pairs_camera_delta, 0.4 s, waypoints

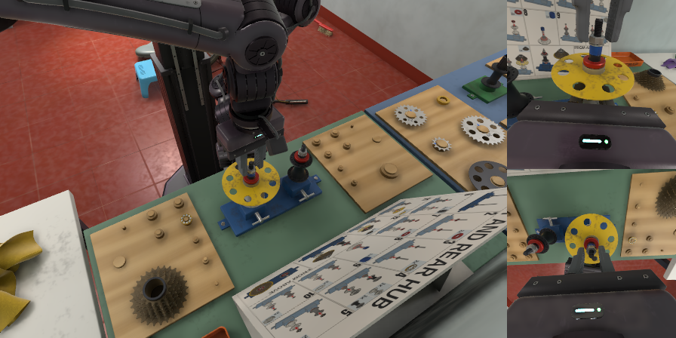R -5 -7 594, -1 61 80, -85 41 -32, 26. L -5 43 664, 24 88 -41, -97 19 -15, 24. Base. Camera 653, 0 -61 -80

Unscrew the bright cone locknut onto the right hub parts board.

R: position x=+0 y=+1 z=+0 grip=-26 | L: position x=+0 y=+0 z=+0 grip=-23 | base forward=+0 left=+0 turn_left=+0.0
